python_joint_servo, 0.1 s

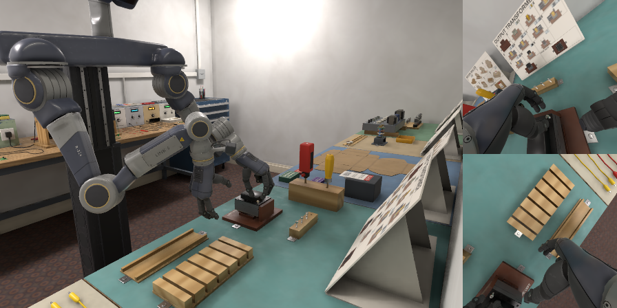R joints -22 32 -22 89 19 -113 141, 401 96 122, 0 71 -71, 0 -71 -71, 88, tips 15 -5 124, 24 98 125, 6 99 126, -10 41 66, -21 39 59. L joints 76 34 -100 117 1 -85 50, 440 234 104, 3 9 -100, -96 -29 -5, 22, tips 15 -28 125, 24 -65 126, 6 -66 126, -10 -40 66, -21 -39 59. Torso joints 629. Base. Camera 934 -541 479, -59 77 -25, 79 61 -2
right.servo_j([-0.388, 0.567, -0.389, 1.558, 0.336, -1.971, 2.457])
right.gripper.move(0.088)
right.move_thumb(0.015, -0.005, 0.124)
right.move_index(0.024, 0.098, 0.125)
right.move_middle(0.006, 0.099, 0.126)
right.move_ring(-0.010, 0.041, 0.066)
right.move_little(-0.021, 0.039, 0.059)
left.servo_j([1.318, 0.587, -1.743, 2.044, 0.010, -1.485, 0.865])
left.gripper.move(0.022)
left.move_thumb(0.015, -0.028, 0.125)
left.move_index(0.024, -0.065, 0.126)
left.move_middle(0.006, -0.066, 0.126)
left.move_ring(-0.010, -0.040, 0.066)
left.move_little(-0.021, -0.039, 0.059)
torso.move(0.629)
base.move(0.000, 0.000, 0.000)

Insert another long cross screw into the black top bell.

left.servo_j([1.273, 0.604, -1.672, 2.053, 0.049, -1.514, 0.838])
left.move_index(0.024, -0.066, 0.126)
left.move_middle(0.006, -0.065, 0.126)
left.move_little(-0.021, -0.039, 0.060)
